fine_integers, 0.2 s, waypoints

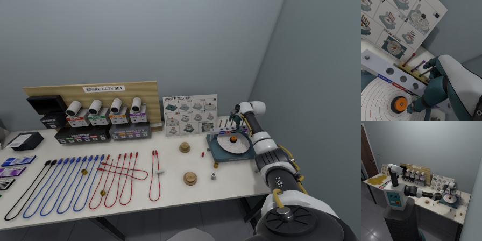R 502 -654 177, 1 1 -100, 94 -34 0, 66, tips 15 -8 124, 15 101 125, 6 44 75, -10 40 66, -21 39 59. Base. Camera 71 -46 738, 70 -35 -62, -45 -89 0
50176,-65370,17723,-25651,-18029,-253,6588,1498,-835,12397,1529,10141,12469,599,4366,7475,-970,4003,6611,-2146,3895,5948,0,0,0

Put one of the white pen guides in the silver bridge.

50126,-65434,18656,-25647,-18019,-248,4587,1495,561,12444,1527,8631,12515,634,4327,7507,-971,4005,6592,-2132,3897,5886,-5,1,-1
